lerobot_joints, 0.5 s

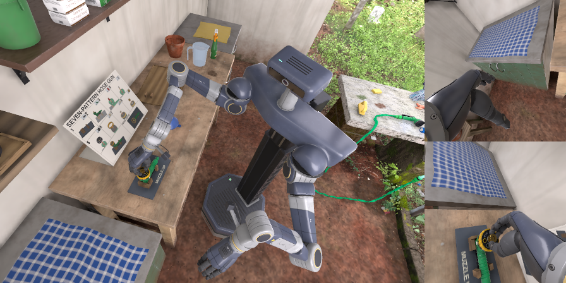R joints 43 102 -98 91 72 -57 55, 585 -176 135, 0 0 -100, 100 4 0, 12, tips 13 32 124, 24 60 125, 6 58 126, -10 41 57, -21 41 52. L joints 58 65 -55 110 51 -98 28, 490 276 172, 0 0 -100, -100 0 0, 96, tips 15 12 123, 21 -106 124, 4 -106 125, -13 -107 122, -28 -104 102. Torso joints 583. Base. Camera 631 313 982, -39 -45 -80, -84 53 11
{"right_j1.pos": 43.3, "right_j2.pos": 101.9, "right_j3.pos": -97.7, "right_j4.pos": 91.4, "right_j5.pos": 72.2, "right_j6.pos": -57.4, "right_j7.pos": 54.7, "right_grip.pos": 13, "right_thumb_x.pos": 13.2, "right_thumb_y.pos": 31.9, "right_thumb_z.pos": 124.0, "right_index_x.pos": 24.3, "right_index_y.pos": 59.6, "right_index_z.pos": 125.3, "right_middle_x.pos": 5.7, "right_middle_y.pos": 58.2, "right_middle_z.pos": 125.8, "right_ring_x.pos": -9.6, "right_ring_y.pos": 41.3, "right_ring_z.pos": 57.0, "right_little_x.pos": -21.4, "right_little_y.pos": 40.8, "right_little_z.pos": 51.6, "left_j1.pos": 58.3, "left_j2.pos": 64.6, "left_j3.pos": -54.6, "left_j4.pos": 110.3, "left_j5.pos": 51.5, "left_j6.pos": -98.3, "left_j7.pos": 28.4, "left_grip.pos": 100, "left_thumb_x.pos": 15.1, "left_thumb_y.pos": 12.0, "left_thumb_z.pos": 123.1, "left_index_x.pos": 21.1, "left_index_y.pos": -105.7, "left_index_z.pos": 124.2, "left_middle_x.pos": 4.0, "left_middle_y.pos": -106.2, "left_middle_z.pos": 125.3, "left_ring_x.pos": -12.5, "left_ring_y.pos": -106.9, "left_ring_z.pos": 121.5, "left_little_x.pos": -28.1, "left_little_y.pos": -104.4, "left_little_z.pos": 102.2, "t1.pos": 583.3, "forward.pos": 0.0, "left.pos": 0.0, "turn_left.pos": 0.0}

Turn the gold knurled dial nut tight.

{"right_j1.pos": 30.5, "right_j2.pos": 102.0, "right_j3.pos": -98.7, "right_j4.pos": 86.2, "right_j5.pos": 65.5, "right_j6.pos": -83.2, "right_j7.pos": 93.7, "right_grip.pos": 0, "right_thumb_x.pos": 19.1, "right_thumb_y.pos": 51.7, "right_thumb_z.pos": 117.2, "right_index_x.pos": 21.8, "right_index_y.pos": 49.9, "right_index_z.pos": 121.2, "right_middle_x.pos": 5.7, "right_middle_y.pos": 47.4, "right_middle_z.pos": 120.8, "right_ring_x.pos": -10.7, "right_ring_y.pos": 43.0, "right_ring_z.pos": 55.6, "right_little_x.pos": -21.2, "right_little_y.pos": 41.2, "right_little_z.pos": 51.0, "left_j1.pos": 58.3, "left_j2.pos": 64.7, "left_j3.pos": -54.5, "left_j4.pos": 110.3, "left_j5.pos": 51.6, "left_j6.pos": -98.4, "left_j7.pos": 28.4, "left_grip.pos": 100, "left_thumb_x.pos": 15.1, "left_thumb_y.pos": 12.0, "left_thumb_z.pos": 123.1, "left_index_x.pos": 21.1, "left_index_y.pos": -105.7, "left_index_z.pos": 124.2, "left_middle_x.pos": 4.0, "left_middle_y.pos": -106.2, "left_middle_z.pos": 125.3, "left_ring_x.pos": -12.5, "left_ring_y.pos": -106.9, "left_ring_z.pos": 121.5, "left_little_x.pos": -28.1, "left_little_y.pos": -104.4, "left_little_z.pos": 102.2, "t1.pos": 582.6, "forward.pos": 0.0, "left.pos": 0.0, "turn_left.pos": 0.0}
